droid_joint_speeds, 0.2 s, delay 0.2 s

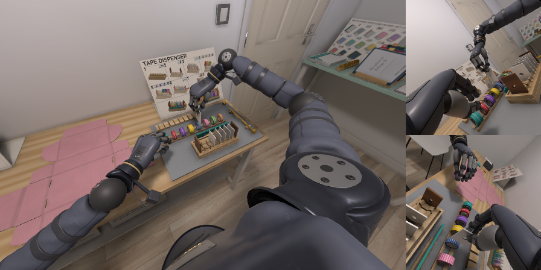R joints 65 64 -52 90 114 -80 -61, 520 -301 139, 7 9 -99, 13 99 10, 0, tips 15 42 124, 24 54 126, 6 55 125, -10 41 61, -21 40 55. L joints 45 30 -70 127 3 -38 50, 436 -105 119, 40 -59 -70, -41 57 -71, 5, tips 15 -36 125, 21 -57 125, 4 -57 126, -13 -58 122, -28 -59 109. Torso joints 605. Base. Head -34 49. Camera 115 -45 514, 55 -37 -75, -57 -83 0

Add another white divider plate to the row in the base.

[-0.18, 0.41, 0.02, 0.81, -0.11, 0.35, 0.35, 1.00, 0.000, 0.000, 0.000, 0.000, 0.000, 0.000, 0.000, 0.000, 0.000, 0.000, 0.005, -0.008, -0.001, 0.004, -0.006, 0.00, 0.00, 0.00, -0.01, 0.00, 0.01, 0.00, 0.95, 0.000, 0.000, 0.000, 0.000, 0.000, 0.000, 0.000, 0.000, 0.000, 0.000, 0.000, 0.000, 0.000, 0.000, 0.000, 0.001, 0.000, 0.000, 0.00, 0.00, 0.00]
